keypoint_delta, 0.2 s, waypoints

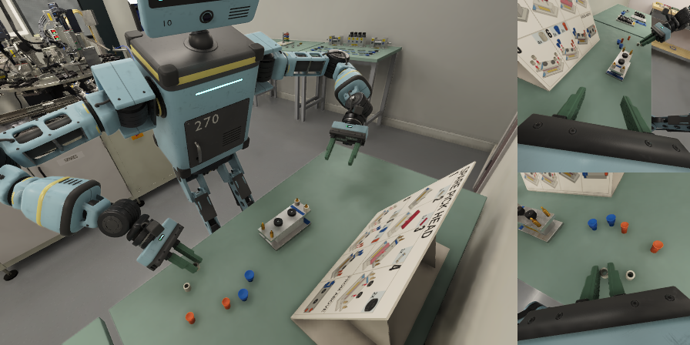R -209 532 345, 71 68 -18, -25 0 -97, 15. L 219 450 643, -46 50 -73, -85 0 53, 64. Base. Camera 1424, -5 60 80, 100 9 0

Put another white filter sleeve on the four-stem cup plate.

R570465535499500496502500505 L501500500499500500498500499 B501499500
